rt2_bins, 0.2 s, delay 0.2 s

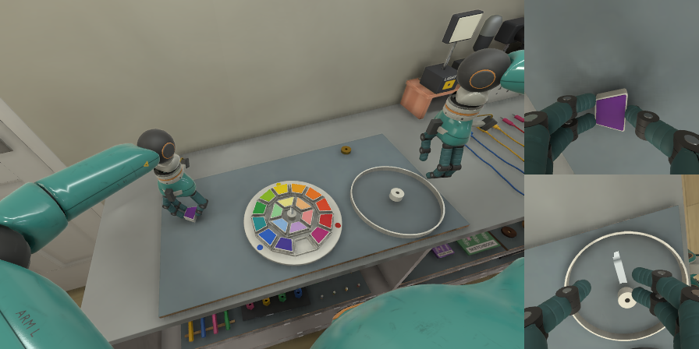R 385 -378 119, -1 0 -100, -94 34 0, 42, tips 0 -30 146, 12 29 147, -12 29 147. L 571 214 39, 0 1 -100, -50 -87 -1, 28, tips 0 22 145, 12 -23 146, -12 -23 146. Base. Camera 117 127 591, 65 -19 -73, -37 -93 -9

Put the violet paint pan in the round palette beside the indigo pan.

0 128 128 128 128 128 128 171 128 128 128 128 128 128 128 128 128 97 93 137 128 128 83 229 128 128 128 128 128 128 128 128 128 128 128 128
